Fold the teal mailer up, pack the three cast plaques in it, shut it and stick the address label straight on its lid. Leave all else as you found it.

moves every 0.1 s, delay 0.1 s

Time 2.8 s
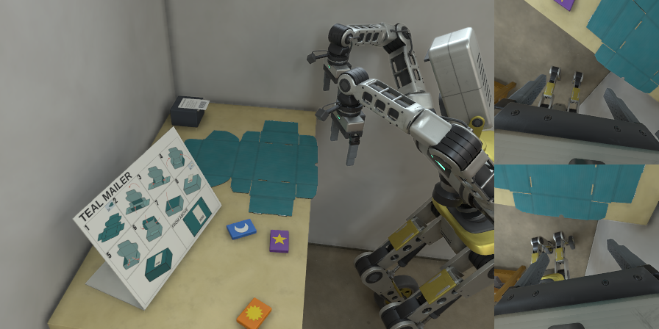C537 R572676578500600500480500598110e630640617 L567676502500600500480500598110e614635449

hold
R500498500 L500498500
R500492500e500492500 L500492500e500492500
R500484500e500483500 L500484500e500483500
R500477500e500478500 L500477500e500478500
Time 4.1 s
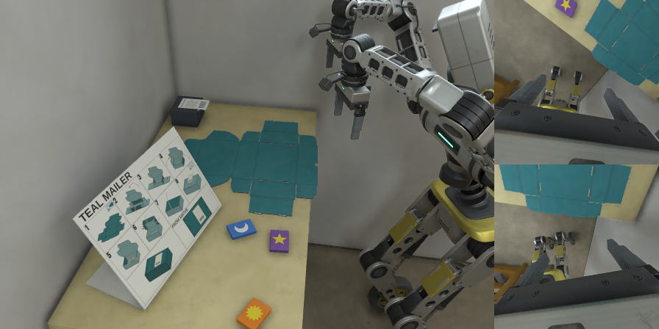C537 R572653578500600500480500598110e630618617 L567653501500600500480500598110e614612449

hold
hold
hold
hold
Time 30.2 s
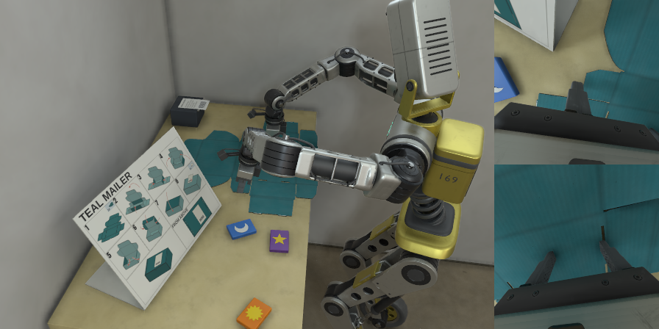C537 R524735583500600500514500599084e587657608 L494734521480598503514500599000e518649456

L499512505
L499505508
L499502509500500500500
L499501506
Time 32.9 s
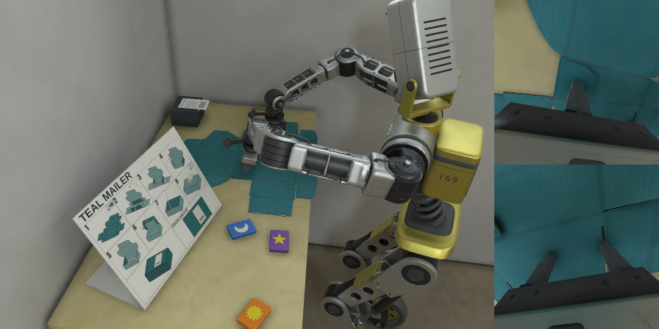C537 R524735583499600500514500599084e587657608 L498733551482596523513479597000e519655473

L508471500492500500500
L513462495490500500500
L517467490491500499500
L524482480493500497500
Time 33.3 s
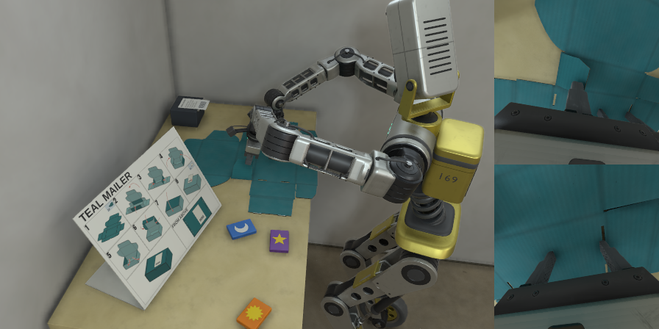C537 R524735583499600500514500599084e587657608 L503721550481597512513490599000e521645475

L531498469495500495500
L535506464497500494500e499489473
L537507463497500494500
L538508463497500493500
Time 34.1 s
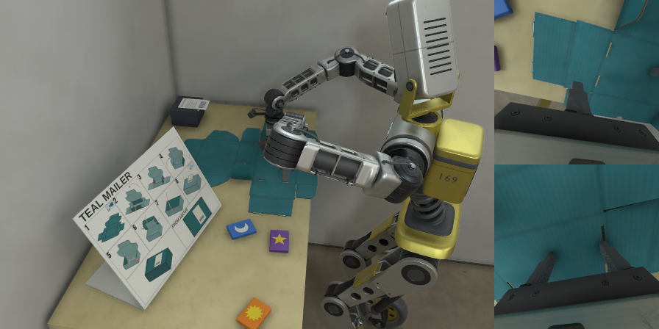C537 R524735583499600500514500599084e587657608 L537723518497600501514499599000e520641453

L529532485e497509507
L519532494499500498500
L507526500
L501516505
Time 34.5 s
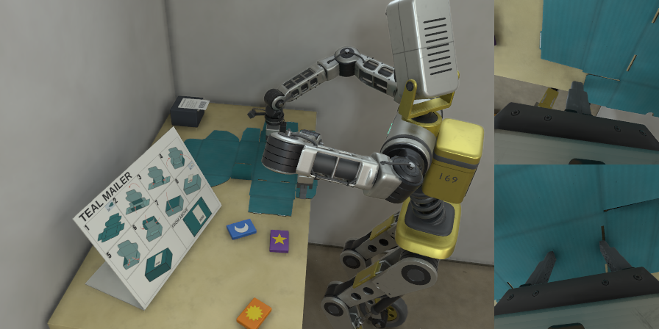C537 R524735583499600500514500599084e587657608 L546734514500600500514500599000e519645457

L500506509
L500502510
L499500507
L498495506
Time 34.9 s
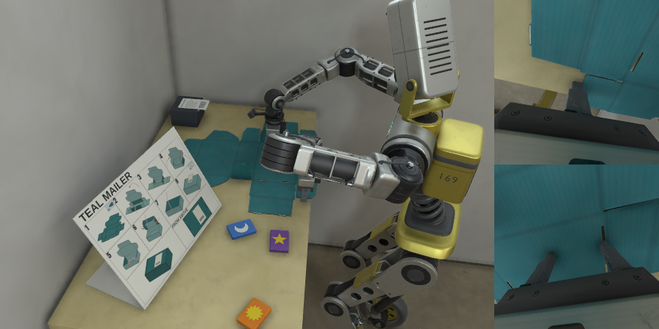C537 R524735583499600500514500599084e587657608 L546736515500600499513501599000e519646460

L499488507
L499482510
L499479513
L500479520
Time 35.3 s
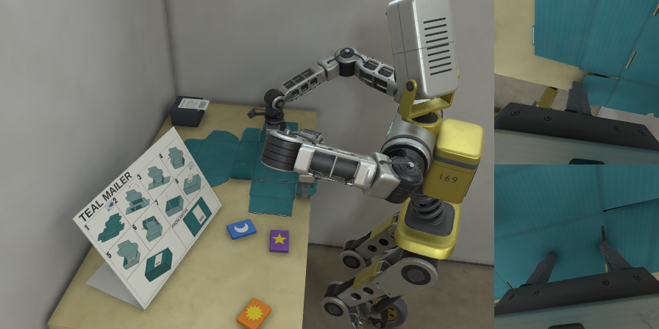C537 R524735583499600500514500599084e587657608 L546729517500600498513502599000e519643459

L501482527
L501489534
L502497539503500500500e504498529
L502506538506500499500e502504524
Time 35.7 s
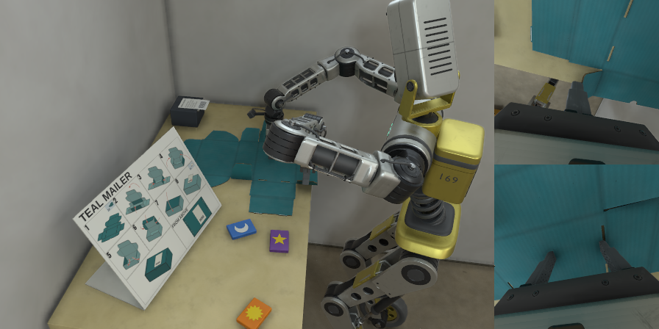C537 R524735583499600500513500599083e587657608 L548723529500600499513501599000e521640469

L502508534511500498500e499508511
L502514529514500498500
L502521525513500498500
L501523518509500498500
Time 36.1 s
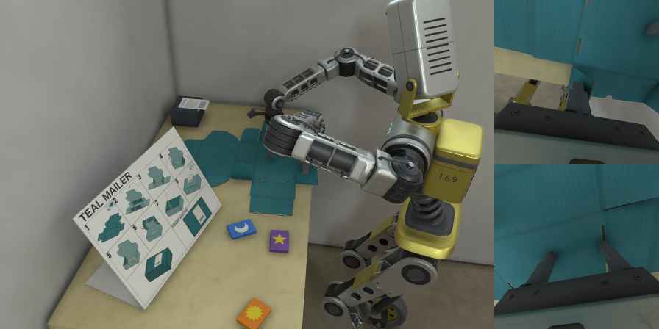C537 R524735583499600500513500599083e587657608 L549727541502599515513485598000e520646473

L500522511504500499500
L499515506
hold
hold
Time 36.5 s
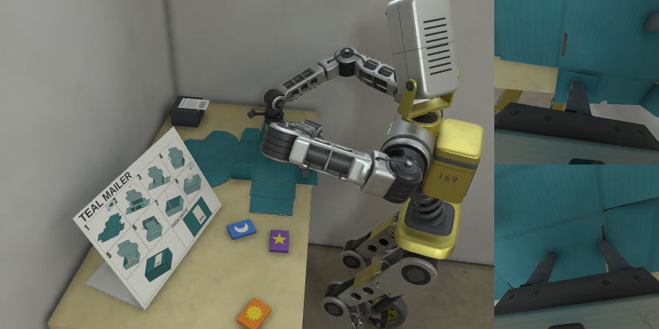C537 R524735583499600500513500599083e587657608 L550734544503598521513479597000e520649475

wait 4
L498503502
L495491503497500500500
L490475503493500501500
L488463502491500501500
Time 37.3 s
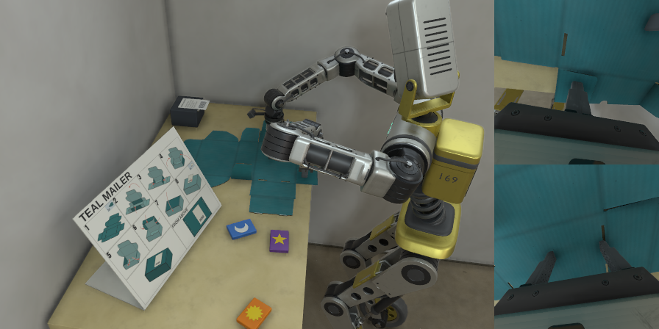C537 R524735583499600500513500599083e587657608 L549731545502598517513483598000e521646476

L489462501491500501500
L492475500494500500500
L496491500
hold
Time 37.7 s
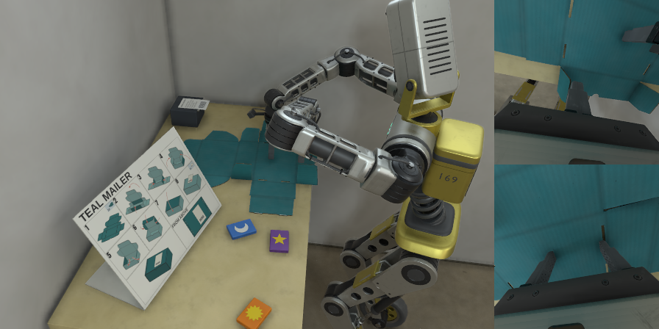C537 R524735583499600500513500599083e587657608 L545717545501600507513493599000e523641476

hold
hold
hold
L507503499499488500534e504493504
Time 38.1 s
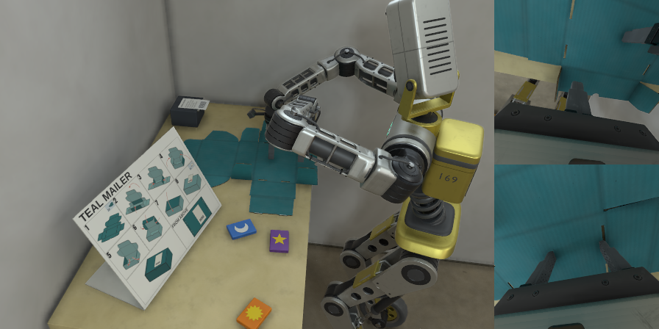C537 R524735583499600500513500599083e587657608 L545717545501600507513493599000e523641476

L515504497499476499500e507488508
L518503497499471499500e507489508
L518503497499470499500
L517504496498470499500
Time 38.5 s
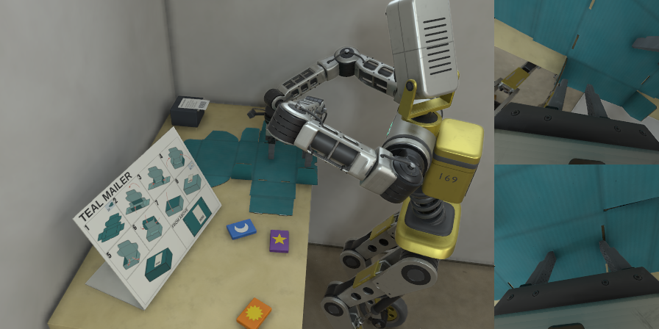C537 R524735583499600500513500599083e587657608 L553718543499600506473494596034e526636480

L517504496498471498500
L518504497499471499500
L518504496499470499500
L517504496499470499500e510489511
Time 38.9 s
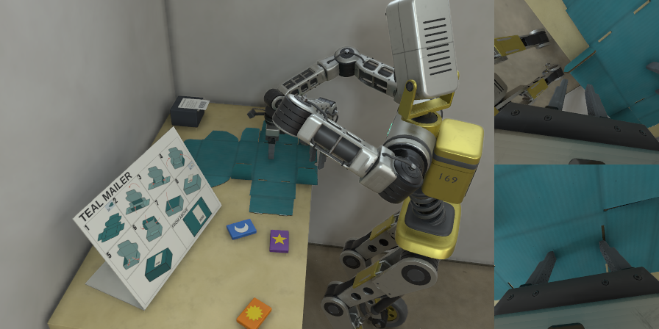C537 R524735583499600500513500599083e587657608 L561720541498600504438496579034e529633484

L516505495499470499500e510489510
L514507493499471498500e509492508
L510510489499471498500
L504515484499471499500
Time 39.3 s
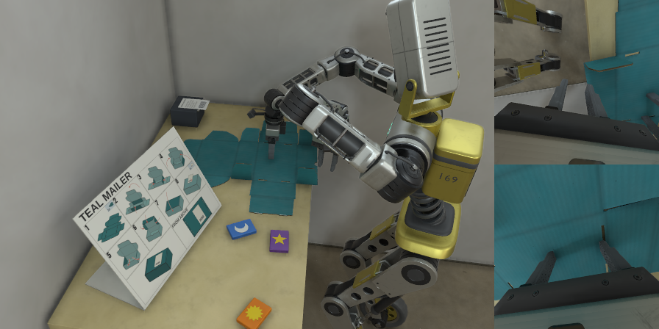C537 R524735583499600500513500599083e587657608 L568722537499600501408499539034e533629487

L499518482499473499500
L497513488499483499500
L497506496499493499500
hold
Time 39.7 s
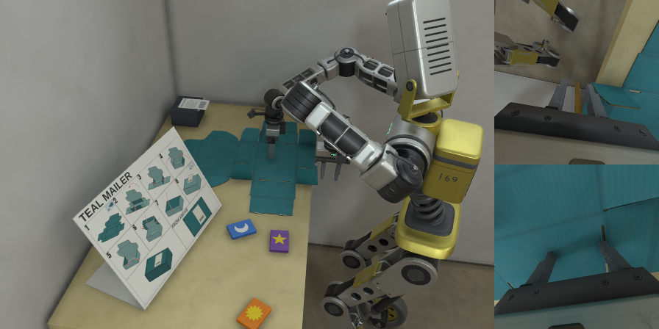C537 R524735583499600500513500599083e587657608 L568728532500600500401500513034e533629487

hold
L499501500
hold
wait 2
L493500504
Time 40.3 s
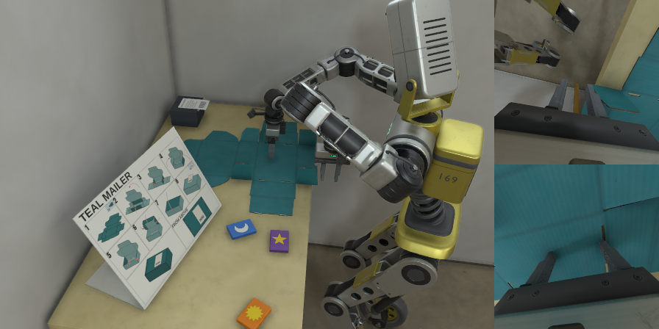C537 R524735583499600500513500599083e587657608 L568728532500600500401500513034e533629487

L489498506500499500500
L487493505
L486489503
L483487503
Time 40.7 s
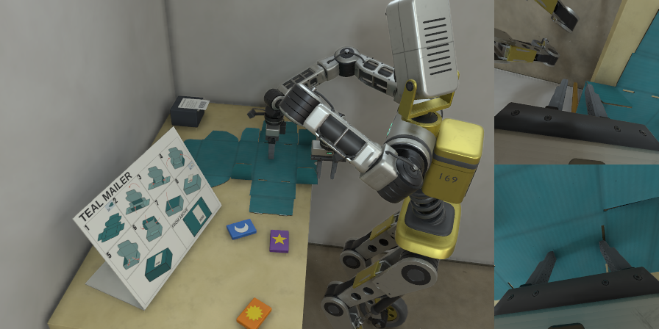C537 R524735583499600500513500599083e587657608 L564724533500600500401500512034e531628484

L480486503
L478486504
L481490504
L499502502
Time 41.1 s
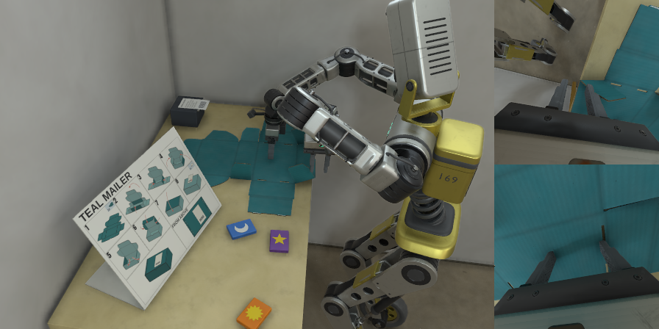C537 R524735583499600500514500599083e587657608 L558719534501600500401501512034e530628478

L518515502
L521520512500500501500
L513519525500500502500e513506535
L500518530501500507500
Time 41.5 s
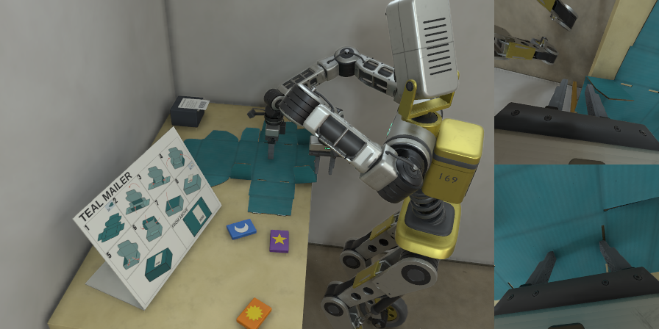C537 R524735583499600500514500599083e587657608 L565726541497600500401497512034e533630489

L489518530502500512500
L484517527502500513500
L482514522502500512500e512510522
L482505513e497511504
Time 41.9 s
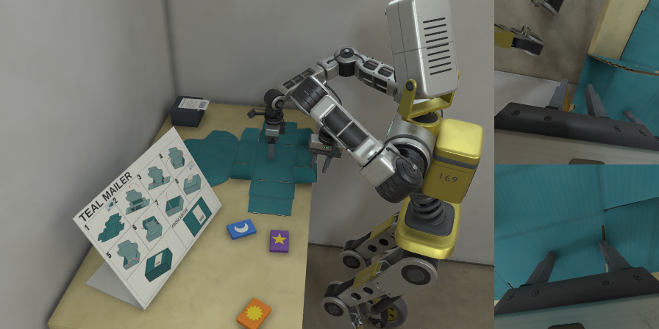C537 R524735583499600500514500599083e587657608 L559732551480598502403480512034e541632502

L484496505502501500500e488505490
L485488502506502496500e484496477
L484483502510502494500
L480482503513501492500
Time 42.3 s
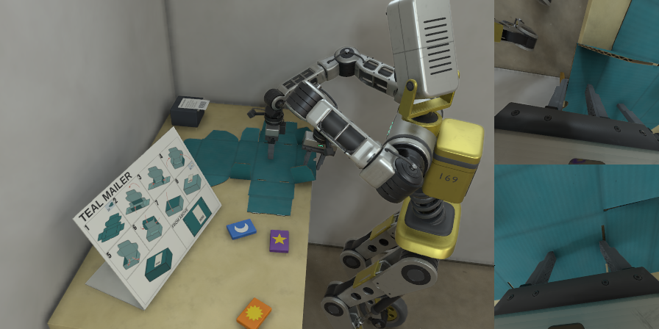C537 R523735583498600500515500599084e587657608 L555728552486598511402484513035e534633494

L477484503515501491500
L474488504516501491500
L473493504515501492500
L477502502513500496500
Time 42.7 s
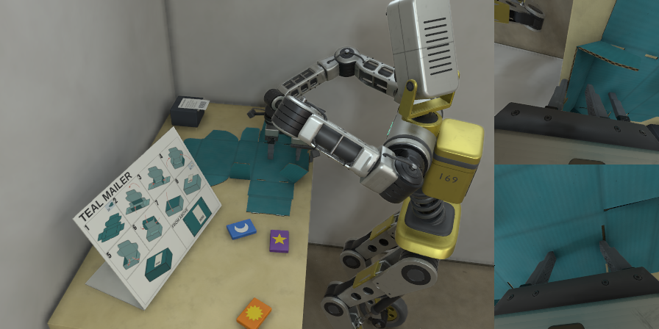C537 R523735583498600500515500599084e587657608 L547721553501594534401496513035e525635475

L485510501510500498500
L491509501
L494505500501499500500
hold
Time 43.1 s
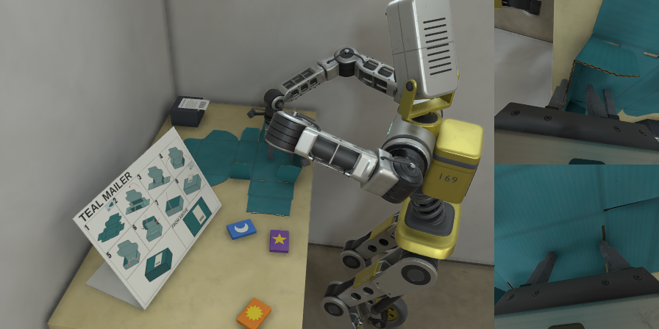C537 R523735583499600500515500599084e587657608 L544723553503590543401497512034e522638470

L497503500
L497503500499500500492
hold
L497503500500500500492
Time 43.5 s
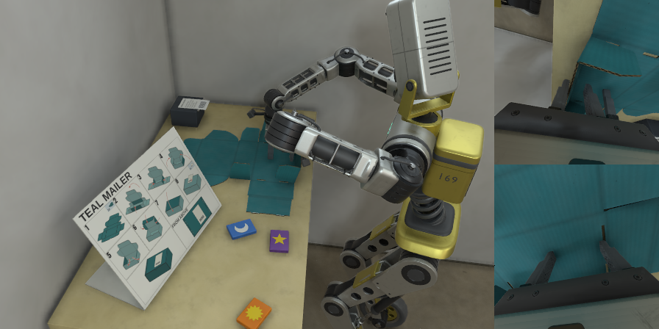C537 R523735583499600500515500599084e587657608 L544723553503591542401497513027e522638470

hold
L498503500499500500492
hold
L497502501500500500495
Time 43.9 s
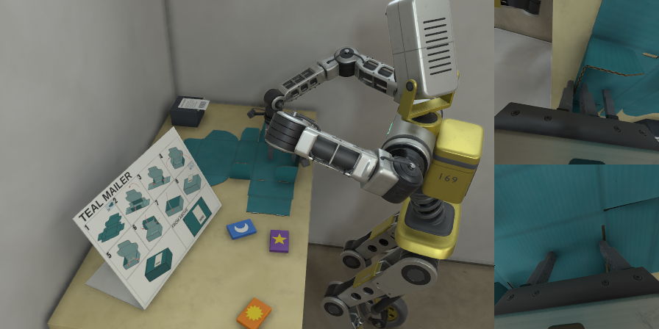C537 R523735583499600500515500599084e587657608 L544723553502591542401497513006e522639470

hold
L498502501500499500497
hold
hold
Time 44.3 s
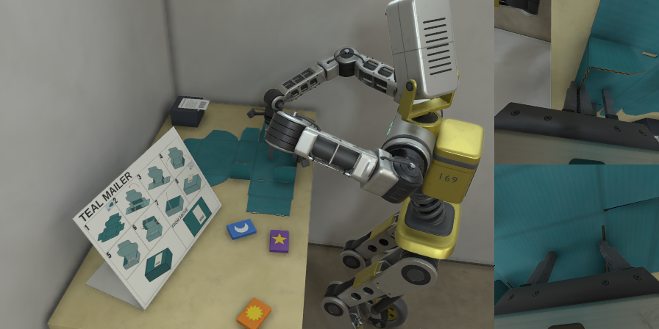C537 R523735583499600500515500599084e587657608 L543723553502590543401496513003e522638470

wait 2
L499502500499499499500
hold
L499503501
R503514500 L498504501
R499498501
R495481503500498499500
R489469511500500501500 L499504500
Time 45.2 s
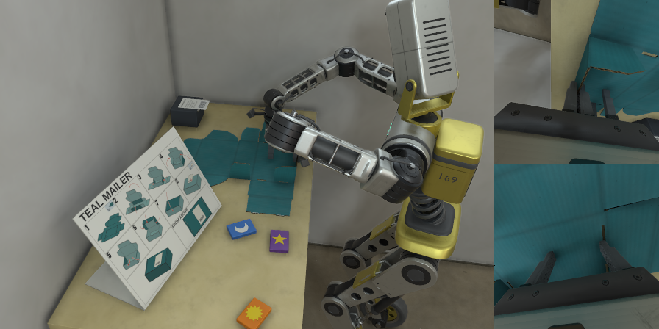C537 R523734583500600500514500599084e587656608 L543723553502590543401496513003e522639470

R487471520500503503500
R485484533500507505500
R482496544500510507500 L500505500
R482502549500512508500 L500508500
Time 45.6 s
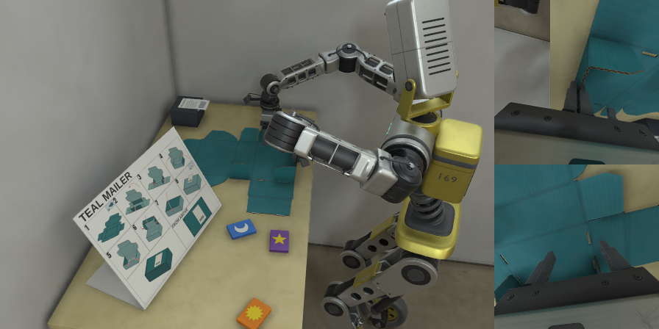C537 R517724594494600500521501598084e589654610 L543723553502590543401496513003e522638470

R482503550500512508500 L500511500
R481503549500511508500 L500515500
R483503546500511508500 L500518500
R489502529500507505500 L500519500
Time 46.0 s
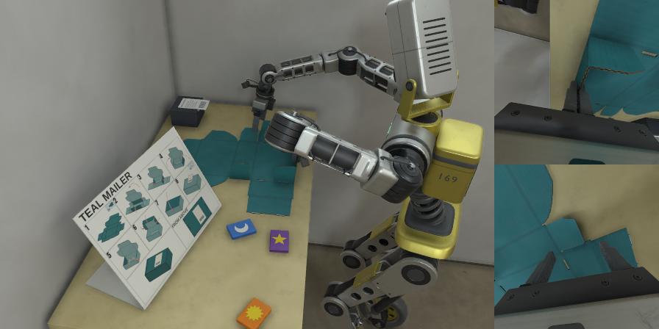C537 R510724616482598502538505593084e590659611 L543723553501590543401495513003e522638471

R494502512
hold
R499502501500500500500
R499502501
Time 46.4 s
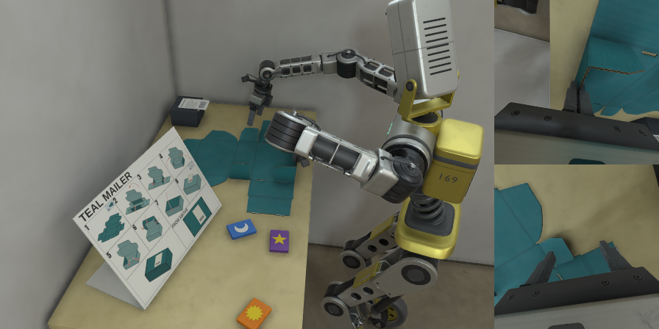C537 R508724621479598503541506591084e590660611 L543723553501590543401495513003e522638471

hold
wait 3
R498503502
hold
R498503502
